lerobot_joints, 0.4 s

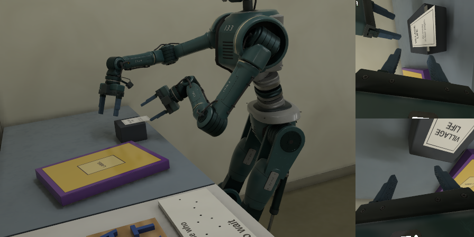R joints 71 29 -72 71 -106 71 -4, 617 -129 939, 27 27 -93, -69 72 1, 85. L joints 38 9 -78 110 -20 -88 -28, 449 -64 940, 88 -14 -46, -42 22 -88, 60. Torso joints 430. Base. Camera 483 1564 1385, -9 -95 -29, -99 12 -9
{"right_j1.pos": 71.4, "right_j2.pos": 28.7, "right_j3.pos": -71.7, "right_j4.pos": 71.4, "right_j5.pos": -106.0, "right_j6.pos": 71.1, "right_j7.pos": -4.2, "right_grip.pos": 77, "left_j1.pos": 38.2, "left_j2.pos": 8.7, "left_j3.pos": -77.8, "left_j4.pos": 110.3, "left_j5.pos": -20.0, "left_j6.pos": -88.4, "left_j7.pos": -28.0, "left_grip.pos": 55, "t1.pos": 430.5, "forward.pos": 0.0, "left.pos": 0.0, "turn_left.pos": 0.0}

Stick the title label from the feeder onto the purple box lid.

{"right_j1.pos": 71.3, "right_j2.pos": 28.7, "right_j3.pos": -71.7, "right_j4.pos": 71.4, "right_j5.pos": -106.0, "right_j6.pos": 71.0, "right_j7.pos": -4.2, "right_grip.pos": 77, "left_j1.pos": 30.5, "left_j2.pos": -1.7, "left_j3.pos": -85.4, "left_j4.pos": 100.2, "left_j5.pos": -39.7, "left_j6.pos": -89.8, "left_j7.pos": -9.7, "left_grip.pos": 55, "t1.pos": 430.9, "forward.pos": 0.3, "left.pos": 0.2, "turn_left.pos": 0.0}
